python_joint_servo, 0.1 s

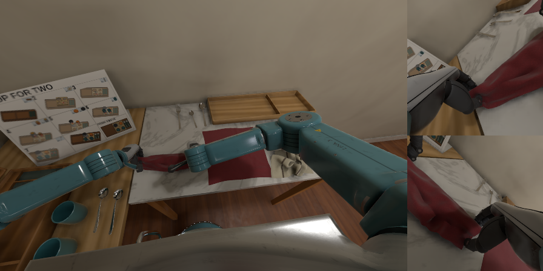R joints 70 14 -104 105 24 -85 102, 421 -1 856, 0 0 -100, 100 1 0, 33, tips 15 24 124, 21 71 125, 4 73 125. L joints 39 56 -66 119 18 -66 69, 436 235 854, 0 0 -100, -100 0 0, 8, tips 17 -41 119, 21 -61 122, 4 -68 123. Torso joints 352. Base. Camera 127 -9 1401, 60 -8 -79, -13 -99 0
right.servo_j([1.229, 0.249, -1.808, 1.831, 0.417, -1.475, 1.779])
right.gripper.move(0.033)
right.move_thumb(0.015, 0.024, 0.124)
right.move_index(0.021, 0.071, 0.125)
right.move_middle(0.004, 0.073, 0.125)
left.servo_j([0.684, 0.972, -1.150, 2.079, 0.318, -1.150, 1.196])
left.gripper.move(0.008)
left.move_thumb(0.017, -0.041, 0.119)
left.move_index(0.021, -0.061, 0.122)
left.move_middle(0.004, -0.068, 0.123)
torso.move(0.352)
base.move(0.000, 0.000, 0.000)

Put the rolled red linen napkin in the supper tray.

right.servo_j([1.228, 0.247, -1.808, 1.830, 0.416, -1.476, 1.779])
right.gripper.move(0.027)
right.move_thumb(0.015, 0.027, 0.124)
right.move_index(0.021, 0.068, 0.125)
right.move_middle(0.004, 0.070, 0.125)
left.servo_j([0.684, 0.972, -1.149, 2.079, 0.317, -1.150, 1.197])
left.gripper.move(0.000)
left.move_thumb(0.016, -0.043, 0.119)
left.move_index(0.021, -0.057, 0.122)
left.move_middle(0.004, -0.063, 0.123)
